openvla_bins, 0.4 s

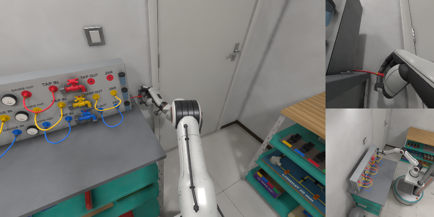R -169 -84 1077, -84 5 54, -7 -100 -1, 0, tips 24 52 154, 26 81 156, 9 61 96, -14 57 86, -30 58 78. Base. Head -23 38. Camera 594, 0 -78 -62

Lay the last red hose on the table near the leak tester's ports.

131 116 118 130 129 127 1 128 128 128 128 128 128 128 129 124 127 129 124 127 129 125 128 128 128 128 128
